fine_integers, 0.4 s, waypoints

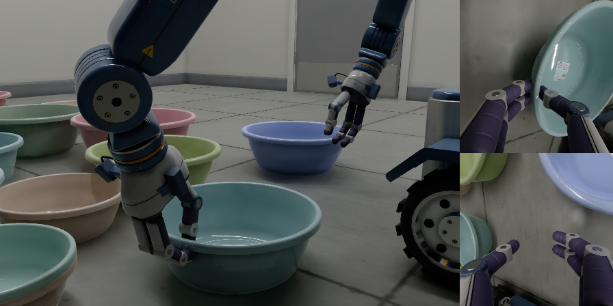R 521 -26 141, 19 46 -87, 2 -89 -46, 50, tips 0 -35 145, 12 33 146, -12 33 146. L 458 507 82, 6 -45 -89, 11 -88 45, 0, tips 0 8 145, 12 -7 146, -12 -7 146. Camera 70 878 330, 63 -75 -23, -77 -64 0
52106,-2579,14100,-26467,415,-2641,5020,0,-3473,14517,1152,3257,14646,-1151,3256,14646,45797,50744,8224,26670,1686,449,0,0,779,14507,1151,-686,14598,-1152,-713,14628

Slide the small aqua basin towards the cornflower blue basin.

52109,-2578,14095,-26472,415,-2637,4926,0,-3483,14466,1151,3267,14645,-1151,3267,14645,49204,34984,7961,26737,862,210,0,0,-322,13985,1151,197,14272,-1152,164,14282
